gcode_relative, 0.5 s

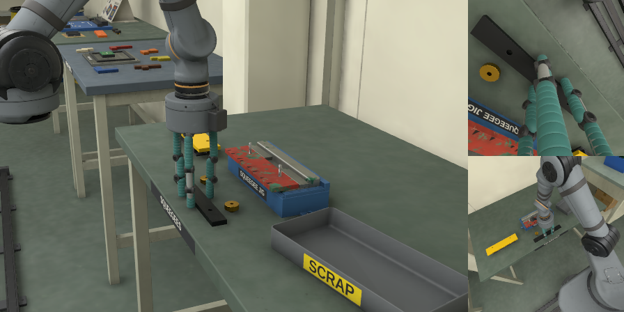R 500 22 16, 0 0 -100, -100 0 0, 49. Base. Camera 181 -938 467, 36 86 -35, 92 -39 0

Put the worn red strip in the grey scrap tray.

G91 G1 X-0.1 Y0.0 Z13.3 A0.0 B0.0 C0.0 S85.8
